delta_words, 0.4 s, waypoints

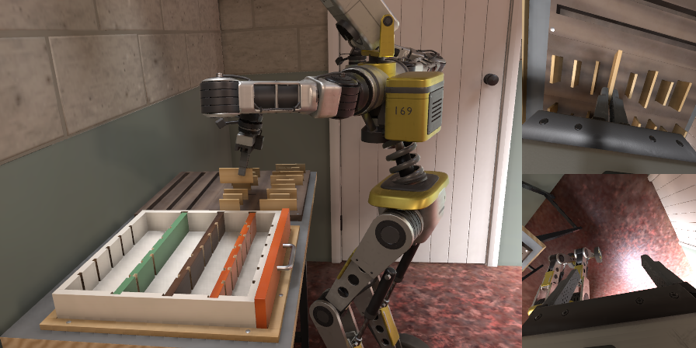R 354 245 1717, 0 100 0, 58 0 82, 110. L -78 377 1257, -23 97 4, 17 0 99, 5. Base. Camera 455, -2 30 95, 100 6 0

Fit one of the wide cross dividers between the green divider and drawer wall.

R right 0 L left 32 up 26 near 75 tipaway 0 close 5 B500500500
